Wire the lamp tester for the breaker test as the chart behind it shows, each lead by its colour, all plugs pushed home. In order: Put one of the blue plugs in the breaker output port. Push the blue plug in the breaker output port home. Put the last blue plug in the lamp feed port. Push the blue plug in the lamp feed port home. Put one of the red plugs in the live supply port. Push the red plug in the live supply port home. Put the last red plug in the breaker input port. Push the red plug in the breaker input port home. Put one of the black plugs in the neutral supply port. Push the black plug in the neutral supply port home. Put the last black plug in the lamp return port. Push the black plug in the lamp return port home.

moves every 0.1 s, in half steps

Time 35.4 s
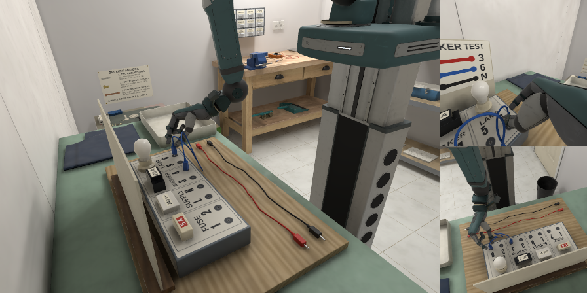C528 R461587425458573446416490553007t516532624i515563626m507544567e503466440

R500500500500500500500m500498505
Rm500499504
Rt500504500i500496500m500500504
hold
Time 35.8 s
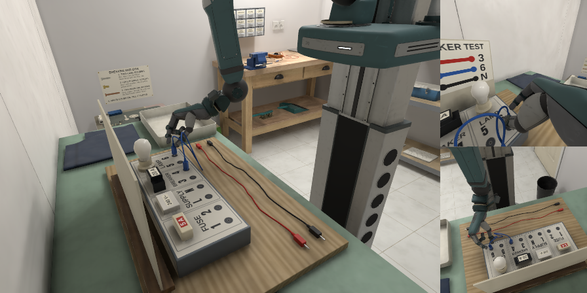C528 R461587425458573446416490553006t515532624i515562625m506543573e503466440

R500502500t500504500i500496500
R500504500t500504500i501495500
Rt500504500
Rt500504500i501495500
